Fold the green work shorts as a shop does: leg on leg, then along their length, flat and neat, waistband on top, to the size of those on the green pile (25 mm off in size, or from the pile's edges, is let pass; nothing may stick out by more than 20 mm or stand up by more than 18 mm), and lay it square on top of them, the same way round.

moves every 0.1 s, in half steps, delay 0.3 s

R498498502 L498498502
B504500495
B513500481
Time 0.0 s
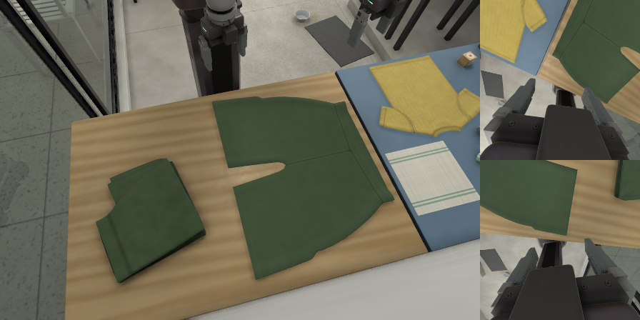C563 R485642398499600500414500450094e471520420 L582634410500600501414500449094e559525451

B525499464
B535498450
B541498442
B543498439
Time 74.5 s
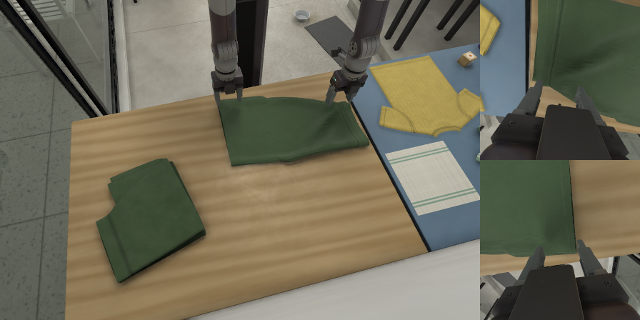C563 R484698407500600500403500477065e482570414 L581695404500600499403500477066e573573431

L515498517 B506491500
L515498519 B507490500
L517500519 B507489500
L517498519 B506489500
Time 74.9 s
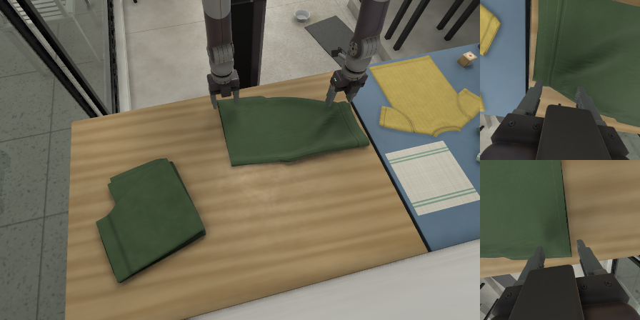C563 R481698403500600499403500477065e479570411 L581695404500600499403500477066e573572430

L517498521 B507489500
L519498521 B507489500
L521498521 B508488500
L519498523 B508488500
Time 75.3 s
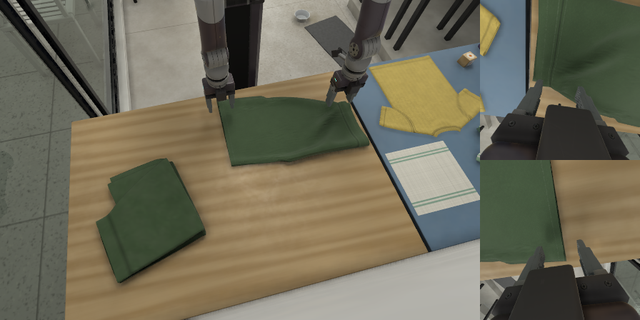C563 R477698400500600500403500477065e475570407 L581695404500600499403500477066e572572427

L519498523 B508487500
L521498523 B508487500
L521498525 B508487500
L521498525 B508486499
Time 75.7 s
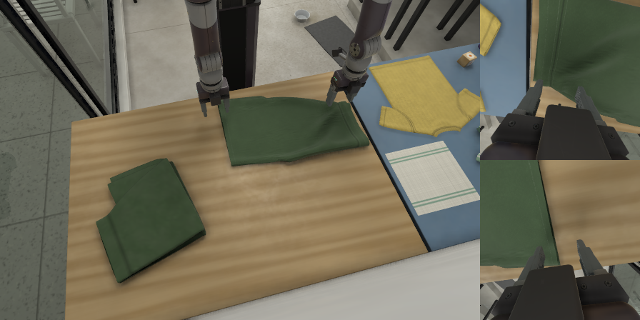C563 R472698394500600500403500477065e470570402 L581695404500600499403499477066e572571425

L523498525 B509486500
L523498525502500498500 B509486500
L523500525 B509486500
L523500525 B509486500
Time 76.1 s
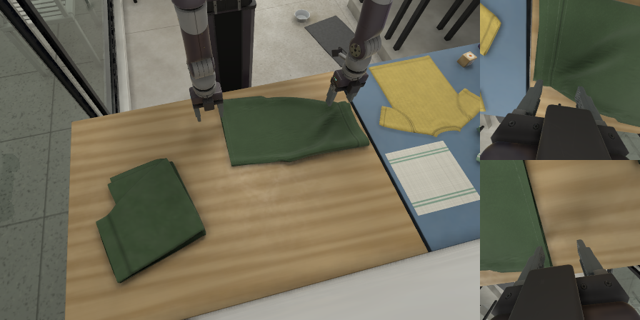C563 R467698390500600499403500477065e465570397 L581695404500600499403499477066e571570423

L523498527 B509486500
L523498527 B509486500
L521498525 B509486500
L523498525 B509485500
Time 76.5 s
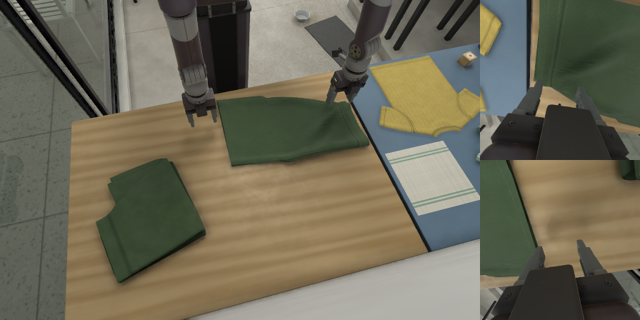C563 R462698384500600500403500477065e460570392 L581695404500600500403500477066e570570421

L523498525 B509485500
L521496525 B509486500
L521496525 B509486500
L523498527 B509486500
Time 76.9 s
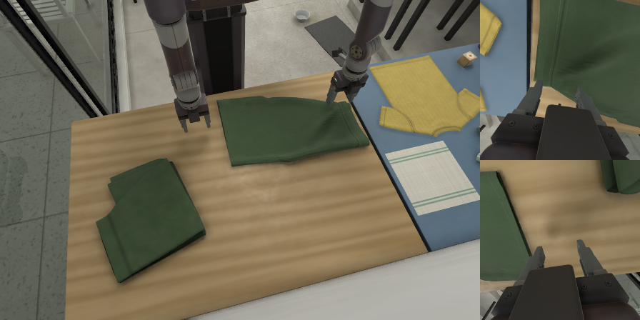C563 R456698379500600499403500477065e454570387 L581695404500600500403500477066e570570419

L523500525 B509486500
L521498523 B508487499
L521498525 B508487499
L521498525 B509487500
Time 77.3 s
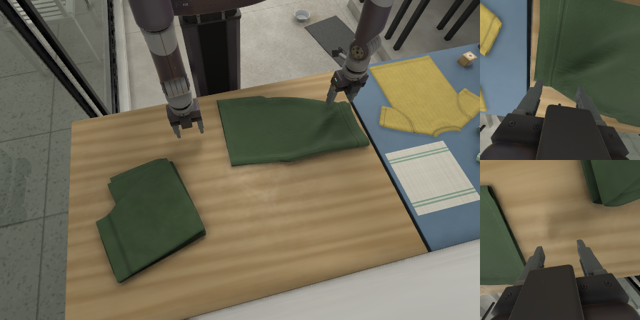C563 R452698374500600499403500477065e449570381 L581695404500600500403500477066e569570417

L519498523 B508487501
L519498521 B508487500
L519498521 B508488500
L517498521 B507489500
